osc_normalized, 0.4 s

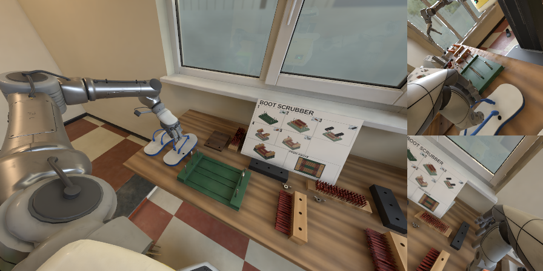R 521 -428 300, 0 0 -100, 100 0 0, 104, tips 9 -10 133, 25 112 135, 7 113 135, -11 113 131. L 523 446 104, 12 -9 -99, 15 99 -7, 22, tips 15 -32 134, 25 -70 135, 7 -70 135, -11 -43 71. Base. Head 30 40. Camera 127 43 578, 66 38 -65, 50 -87 0

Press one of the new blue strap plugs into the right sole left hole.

[0.000, 0.000, 0.000, 0.000, 0.000, 0.000, -1.00, 0.000, 0.000, 0.000, 0.000, 0.000, 0.000, 0.000, 0.000, 0.000, 0.000, 0.000, 0.000, -0.058, -0.002, -0.063, 0.004, -0.010, -0.031, 0.57, 0.000, 0.000, 0.000, 0.000, 0.000, 0.000, 0.000, 0.000, 0.000, 0.000, 0.000, 0.000, 0.000, 0.000, 0.000, 0.000, 0.000]
